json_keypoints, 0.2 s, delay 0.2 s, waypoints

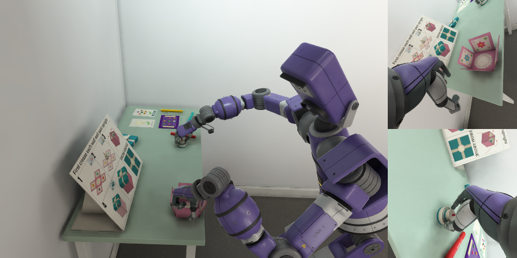R 579 -464 853, 19 -41 -89, 91 42 0, 24, tips 15 20 125, 15 74 125, 6 44 75, -10 40 66. L 559 131 940, 15 14 -98, -68 73 0, 37, tips 15 -11 112, 15 -82 113, 6 -44 74, -10 -40 66. Base. Camera 563 798 1653, -3 -87 -50, -100 1 5
{"right": {"points": [555.5, -414.4, 960.2, 558.8, -473.3, 853.4, 598.6, -454.6, 853.4], "thumb": [15.3, 19.7, 124.6], "index": [15.3, 73.8, 125.5], "middle": [6.3, 43.5, 74.6], "ring": [-9.7, 39.8, 66.1]}, "left": {"points": [540.9, 113.3, 1056.9, 540.2, 151.3, 939.6, 578.6, 109.8, 939.5], "thumb": [15.2, -11.5, 111.8], "index": [15.1, -82.3, 113.2], "middle": [6.0, -43.6, 74.0], "ring": [-9.8, -40.4, 66.1]}, "base": [0.0, 0.0, 0.000]}

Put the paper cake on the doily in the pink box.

{"right": {"points": [555.4, -414.6, 960.3, 563.4, -471.3, 853.5, 593.8, -457.1, 853.5], "thumb": [15.4, 27.3, 124.7], "index": [15.4, 66.4, 125.5], "middle": [6.3, 42.7, 74.2], "ring": [-9.7, 39.7, 66.2]}, "left": {"points": [540.9, 112.8, 1056.7, 540.2, 150.7, 939.4, 578.8, 109.3, 939.5], "thumb": [14.6, -11.0, 112.0], "middle": [6.0, -43.6, 74.1], "ring": [-9.8, -40.4, 66.2]}}
